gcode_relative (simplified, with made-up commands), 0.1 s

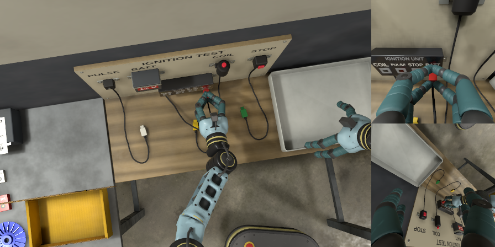R 576 83 324, 20 28 -94, -81 58 0, 112, tips 19 -66 131, 19 66 131, -19 66 131, -19 -66 131. L 674 382 121, 90 21 -38, 22 -98 -1, 0, tips 19 3 128, 19 -5 130, -19 -9 131, -19 8 130. Base. Camera 433 424 1317, 13 2 -99, 7 -100 -1

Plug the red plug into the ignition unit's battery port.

T1 G91 G1 X-0.4 Y0.0 Z0.2
T2 G91 G1 X0.8 Y0.5 Z0.1
